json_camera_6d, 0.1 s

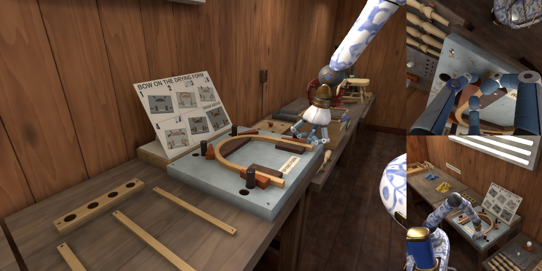R 394 28 832, -8 88 48, -65 32 -69, 9, tips 0 0 147, 16 10 108, -17 9 108. Base. Camera 414, -6 -93 -37
{"arm": {"position": [0.394, 0.028, 0.832], "rotation": [0.758, 0.361, -0.543, -0.648, 0.318, -0.692], "gripper": 0.009, "thumb": [0.000, 0.000, 0.147], "index": [0.016, 0.010, 0.108], "middle": [-0.017, 0.009, 0.108]}, "base": [0.000, 0.000, 0.000]}

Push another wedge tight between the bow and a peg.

{"arm": {"position": [0.401, 0.027, 0.826], "rotation": [0.758, 0.363, -0.542, -0.648, 0.318, -0.692], "gripper": 0.010, "thumb": [0.000, 0.000, 0.147], "index": [0.016, 0.010, 0.108], "middle": [-0.016, 0.010, 0.109]}, "base": [0.000, 0.000, 0.000]}
